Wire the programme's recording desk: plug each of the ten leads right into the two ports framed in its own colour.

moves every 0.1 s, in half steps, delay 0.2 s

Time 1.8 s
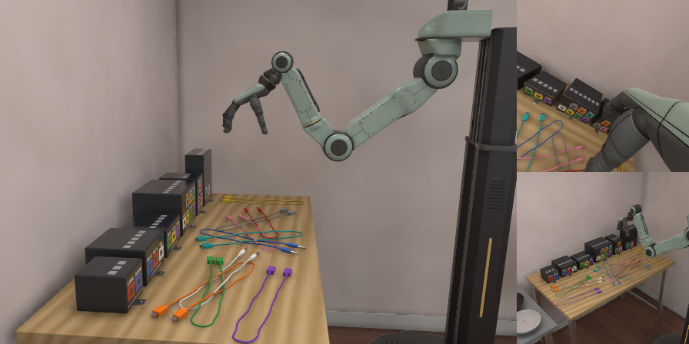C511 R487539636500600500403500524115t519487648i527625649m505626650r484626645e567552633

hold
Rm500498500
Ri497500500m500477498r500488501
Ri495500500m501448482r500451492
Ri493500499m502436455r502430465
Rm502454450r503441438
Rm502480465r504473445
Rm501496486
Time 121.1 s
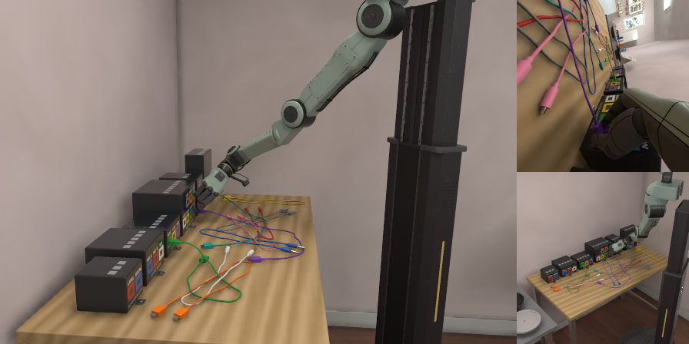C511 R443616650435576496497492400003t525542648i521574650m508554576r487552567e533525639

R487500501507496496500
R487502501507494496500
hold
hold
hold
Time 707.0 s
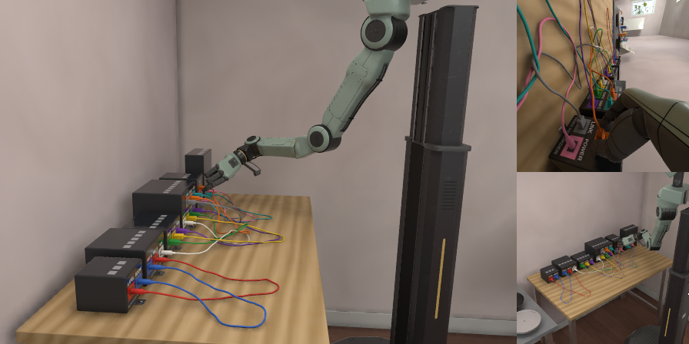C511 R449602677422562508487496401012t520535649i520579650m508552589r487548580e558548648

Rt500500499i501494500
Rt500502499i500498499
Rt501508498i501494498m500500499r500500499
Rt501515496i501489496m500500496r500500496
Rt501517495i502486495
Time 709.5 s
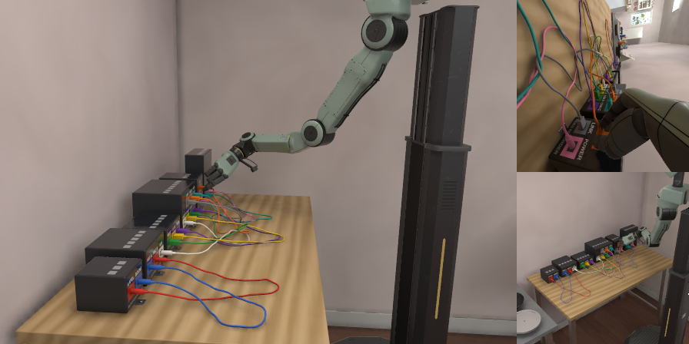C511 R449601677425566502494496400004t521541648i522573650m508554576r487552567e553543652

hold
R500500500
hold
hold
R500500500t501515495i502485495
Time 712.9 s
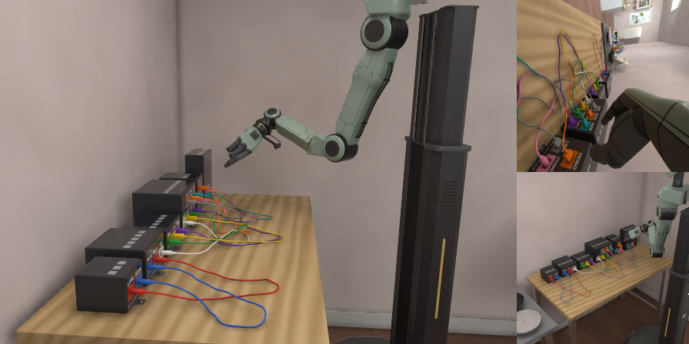C511 R475573668425566504492496400033t519521649i519592650m508552590r487548580e575556637

R531476469t500492500i500508500
R520484477
R510492487
R503496494
hold
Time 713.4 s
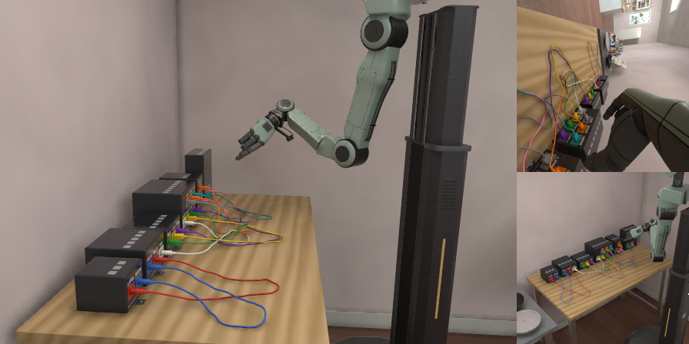C511 R484566661425566504492496400052t519508649i519605650m508552590r487548580e580558632

hold
R499500479t500503500i500499500
R494502455t500507500i500495500
R491506429t500510500i500492500
R491510412499500501500t500511500i500490500
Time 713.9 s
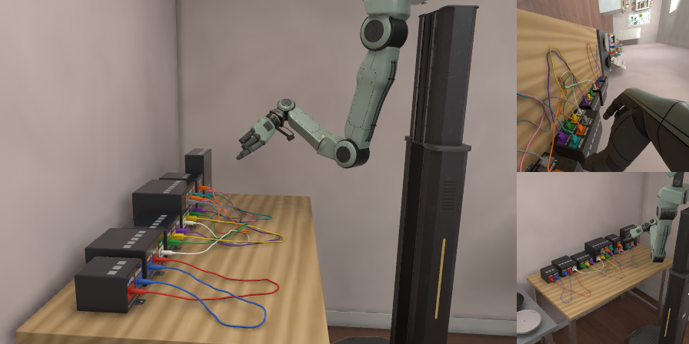C511 R484566657425566503492496400051t519508649i519605650m508552590r487548580e582559629

R487514397t500511500i500490500
R484518385500500503500t500510500i500489500
R484522380t500509500i500489500
R481524380499500504500t501509500i501489500
R477526381t501509500
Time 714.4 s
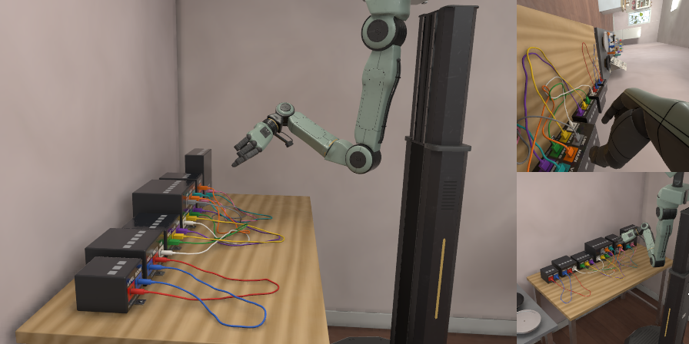C511 R480570630425566504492496400027t519524649i519589650m508552590r487548580e592561617

R473530383499498504500t501503500i501494500
R467534386t500503500i501495500
R466540387i500497499
R462542388499500504500t500512497i501489497m500500497r500501498
R459542391t500502500i500499500m500501500r500501500
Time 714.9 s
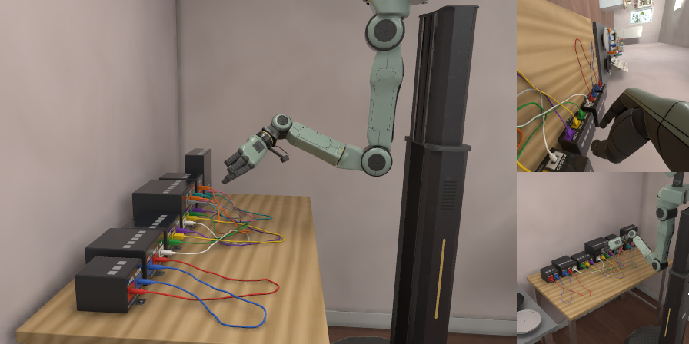C511 R473577600424564504492496400014t520533649i521579650m508552590r487548580e597561615

R457544393t500505499i500496500m500500499r500500499
R453546394497498503500t501513496i502488496m500500497r500500497
R450548397t500497501i500503501m500500501r500500501
R447550400500498503500i499507502r500500502
R445550411
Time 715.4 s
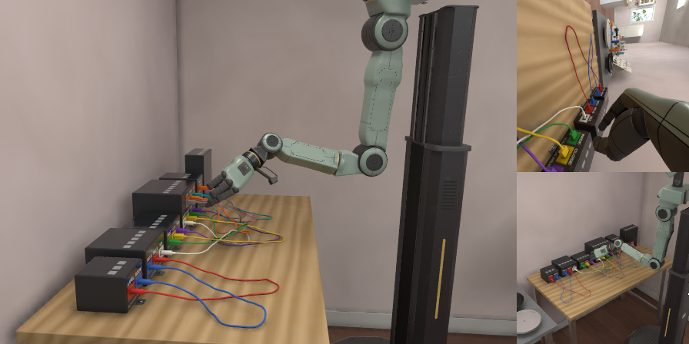C511 R462589570422563504491496400000t520542647i522569648m508552588r487549578e590561613

R445548425
R449544444
R457542460
R473536479499500501500
R483528494499500501500
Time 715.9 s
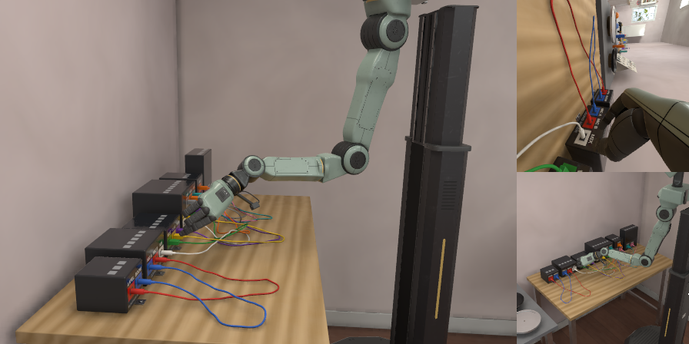C511 R447602548422562504492496400010t520536649i521576650m508553590r487549580e572558606

R493514501
R497504503
hold
hold
R500508500t500502500i500499500
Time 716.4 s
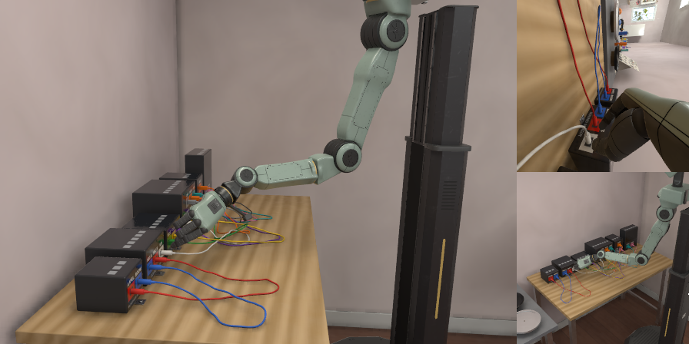C511 R443609545421561504492495400010t520535649i521576650m508553590r487549580e567556603

R497516500t500506499i500495499m500500499r500500499
R497520500t500502500i500498500m499500500r500499500
R497522500
R497522500
R499518501
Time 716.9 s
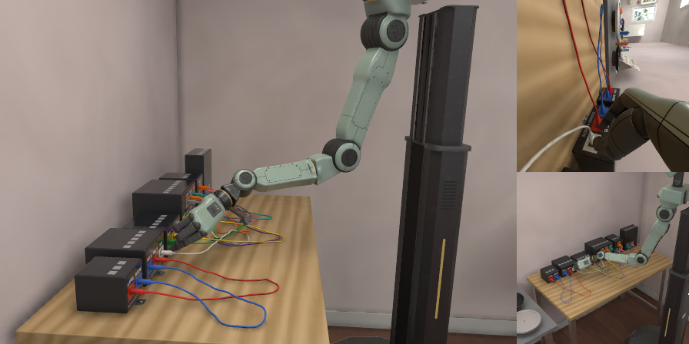C511 R443612545421561504492495400005t520539648i521573650m508553589r487548579e566556603

R500514500r500501500
R501510499
hold
hold
hold
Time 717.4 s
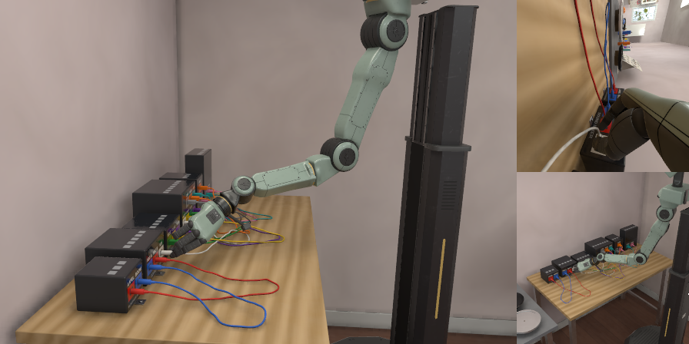C511 R442616545421561504492495400007t520538649i521574650m507553590r487549580e564555602

Rt500504500i500496500
Rt500506500i501495500
Rt500506500i501494500
Rt500505500i501494500
Rt500505500i501494500
Rt500501500
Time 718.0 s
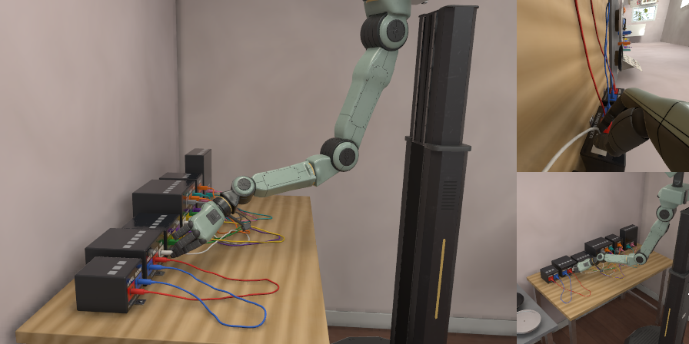C511 R442616545421561504492495400000t520544649i522568651m507553590r487549580e564555602

Rt500506498i501494498m500500499r500500499
Rt500511497i501489497m501500496r500500496
R499502501t501514496i502487496
Rm500500496r500500496
Rm500500496r500500497
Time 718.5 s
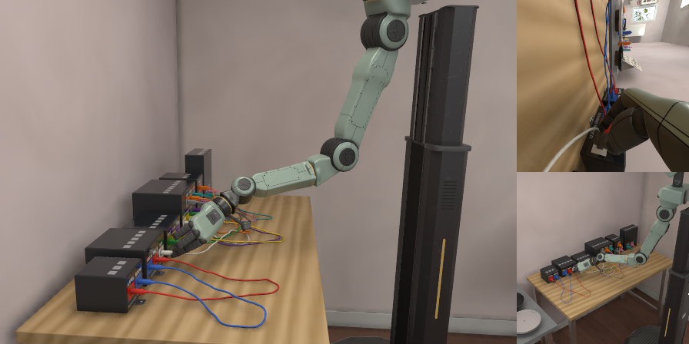C511 R442616545421561504492495400000t520545649i522566651m508553587r487549577e564555602

Rt502519494i503481493m500500496r500500497
R496502501t502525490i504475489m500500496r500500497
Rt502525490m500500496r500501497
R492500503t502525490i504474489m500500496r500501497
R489500503500498500500i505474489m500500497r500501497
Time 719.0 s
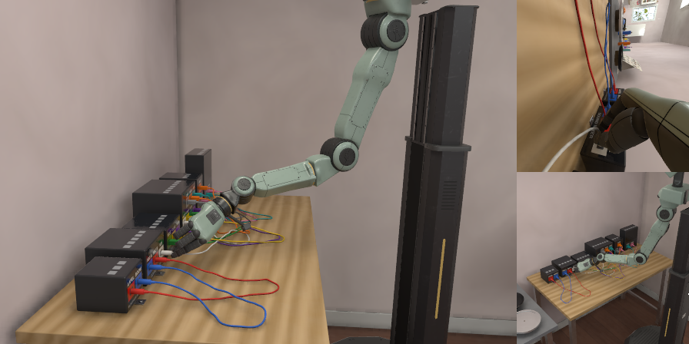C511 R442616545421561504492495400000t520546649i522565651m508553581r487549572e564555602

R486500503m500501497r500501497
R484500504500498500500
R482500504
Rr500501499
R480500503500500503500
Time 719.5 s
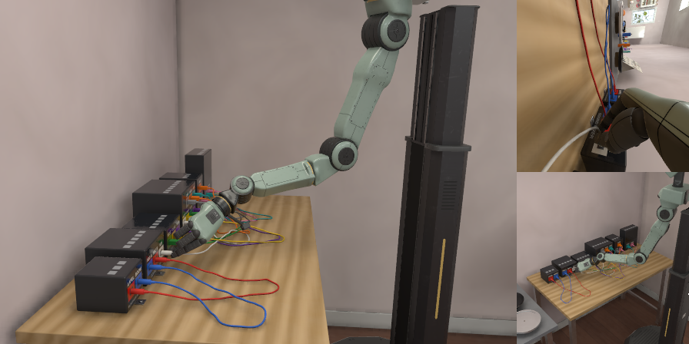C511 R442617545422562502494495400000t519547649i522566651m508554576r487551568e563555602

hold
R480500506
R484500504
R487500501
R492500500500504500500
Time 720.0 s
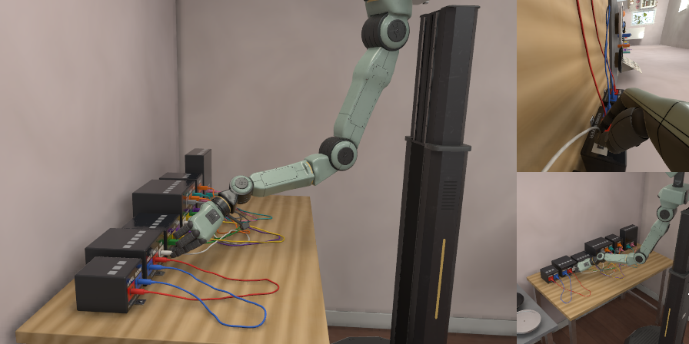C511 R442617545421562501494495400000t519547649i522566651m508554576r487551567e562555602

R496498499
R497500500
R496500499
hold
hold
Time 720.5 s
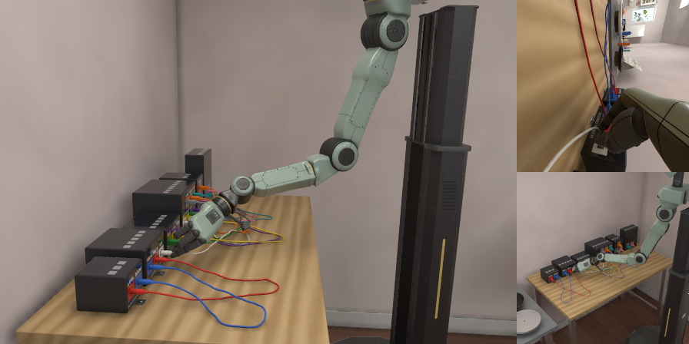C511 R442616545422562503492495400000t519547649i522566651m508554576r487551567e563555602

Rt502521492i504477491m500500501r500500501
Rt501509496i502490496m500499506r500498505
Rt500494499i499506498m500500507r500497508
Rt499489500i497511499m500498510r500499507
Rt500488500i497512499m500500509r500499507
Ri498508500m500500506r500499505
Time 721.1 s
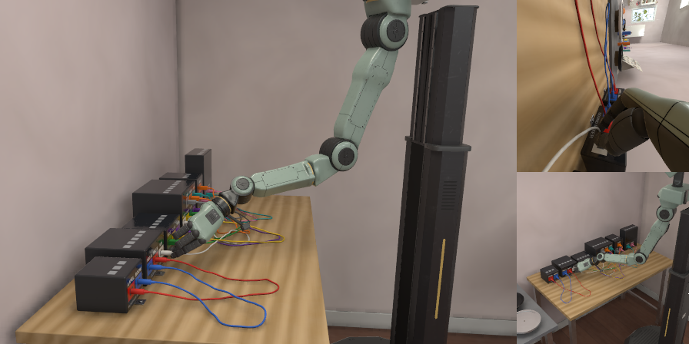C511 R442617545422562503492495400000t520542648i522570650m508553584r487549575e563555602

Rt500498500i499502500
hold
R501498499
R503496500
R506488500
